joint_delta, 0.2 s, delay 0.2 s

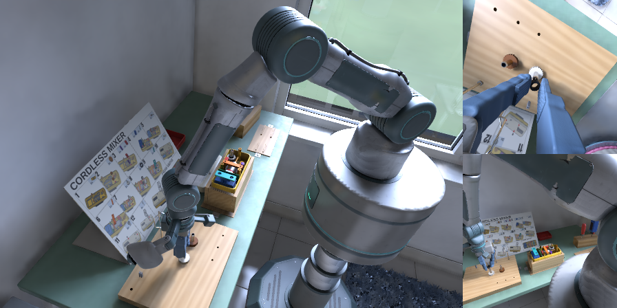R joints -32 56 98 1 25 28, 504 298 864, 0 1 -100, -5 100 1, 17. Torso joints 319. Base. Camera 351 767 1661, 8 -75 -66, -97 -20 10

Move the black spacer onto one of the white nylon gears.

R498497512512490491497 B500500500
